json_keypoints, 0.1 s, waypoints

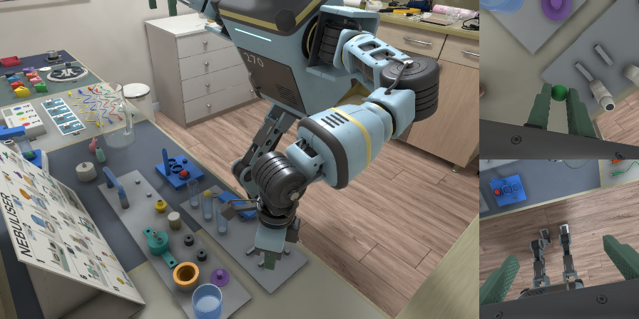R 396 -136 434, 0 0 -100, 0 -100 0, 110. L 542 499 81, -1 0 -100, -82 -57 1, 21. Base. Camera 835 755 613, -51 -62 -60, -78 63 0
{"right": {"points": [396.0, -135.9, 553.8, 395.7, -71.0, 433.8, 395.7, -201.0, 433.8]}, "left": {"points": [543.1, 498.6, 201.4, 525.4, 487.2, 81.5, 558.7, 510.5, 81.3]}, "base": [0.0, 0.0, 0.000]}

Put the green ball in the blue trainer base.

{"right": {"points": [395.4, -136.2, 553.9, 395.5, -71.2, 433.9, 395.5, -201.2, 433.9]}, "left": {"points": [539.3, 449.7, 258.0, 524.6, 436.5, 138.1, 552.3, 463.3, 137.9]}, "base": [0.7, 0.7, -0.001]}
